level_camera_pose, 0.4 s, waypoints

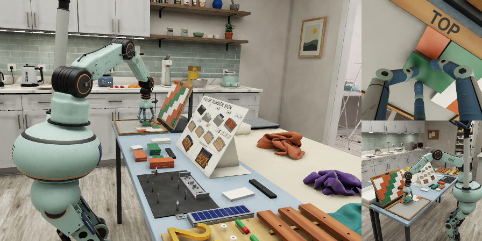R -221 383 1737, -4 99 12, 31 13 -94, 33, tips 0 -14 142, 28 9 146, -28 9 146. Base. Camera 1232, 1 21 98, 100 -3 0
R445596684496599512531513406033t500500500i500500500m500500500 B500500500

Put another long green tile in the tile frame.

R445598684496599513533514407018t500501500i482497494m519497493
